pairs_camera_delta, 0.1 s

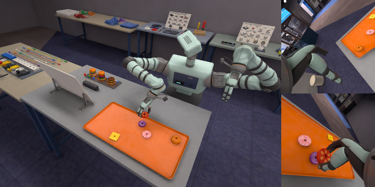R 25 129 978, -5 81 59, -82 30 -48, 50, tips 13 8 105, 18 71 105, 3 70 105. L 421 1 772, -4 79 61, 45 -53 72, 81, tips 13 10 103, 18 -89 104, 3 -90 105. Base. Camera 782, 4 -79 -61

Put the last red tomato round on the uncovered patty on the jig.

R: position x=-31 y=-30 z=+32 rotation rx=+0.9 ry=+5.8 rz=+4.4 grip=-15 thumb thumb_x=+1 thumb_y=+4 thumb_z=+0 index index_x=+0 index_y=-3 index_z=+0 middle middle_x=+0 middle_y=-1 middle_z=+0 | L: position x=+0 y=+0 z=+0 rotation rx=-0.1 ry=+0.1 rz=-0.1 | base forward=+0 left=+0 turn_left=+0.0
